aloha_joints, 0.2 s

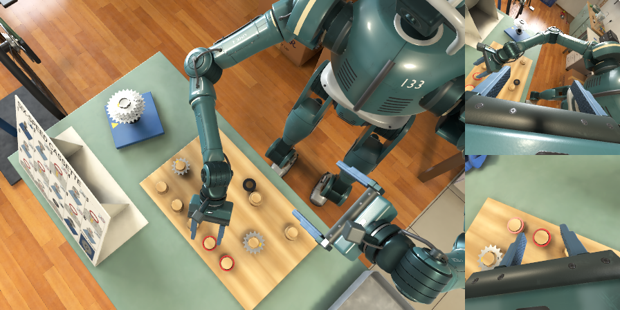R joints 58 35 -70 88 -135 51 30, 617 -123 82, 61 28 -74, 43 -90 1, 62. L joints 84 28 -45 84 -56 91 -20, 443 33 449, -26 -81 -53, -95 11 30, 110. Torso joints 428. Base. Camera 665 -16 1084, -27 -18 -95, -61 80 2
[1.461, 0.487, -0.785, 1.463, -0.981, 1.583, -0.349, 1.00, 1.017, 0.619, -1.227, 1.534, -2.358, 0.895, 0.522, 0.56, 0.428, 0.000, 0.000, 0.000]

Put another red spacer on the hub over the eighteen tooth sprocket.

[1.461, 0.487, -0.785, 1.463, -0.981, 1.583, -0.349, 1.00, 0.997, 0.575, -1.238, 1.471, -2.367, 0.841, 0.492, 0.56, 0.428, 0.000, 0.000, 0.000]
